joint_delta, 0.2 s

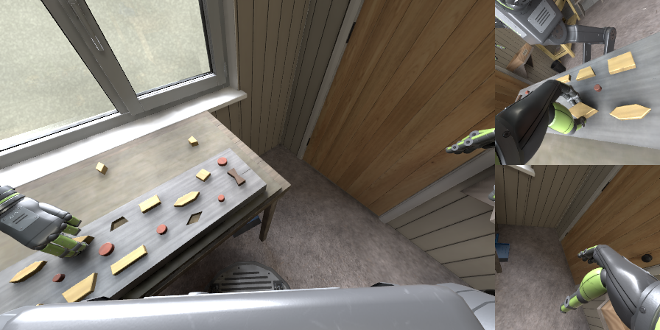R joints 114 113 -75 126 -90 90 -159, 276 -470 250, 1 0 -100, 99 -16 1, 96, tips 15 -12 123, 21 106 124, 4 106 125, -13 107 122, -28 104 102. L joints 111 104 -115 109 121 -101 -110, 216 429 76, 0 -4 -100, 47 88 -3, 28, tips 14 -28 124, 23 -72 125, 6 -71 124, -10 -43 56, -22 -41 51. Torso joints 333. Base. Head -2 51. Camera 93 -4 516, 63 -2 -78, -4 -100 0

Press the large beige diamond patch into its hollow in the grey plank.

R499497500499499500502500 L492496485497493519488485t505464484i499518494m500516494r500500500l500500500 B500500500
